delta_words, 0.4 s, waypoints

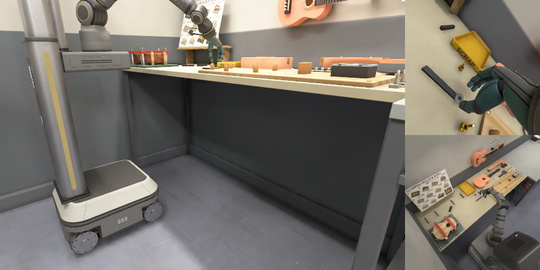R 64 30 1216, 1 100 0, 78 -1 62, 31, tips 13 17 105, 20 61 105, 6 61 105. Base. Camera 877, 0 32 95, 100 1 0

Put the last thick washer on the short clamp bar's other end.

R down 33 away 1 tipleft 1 close 1t500500500i500500500m500500500 B500500500
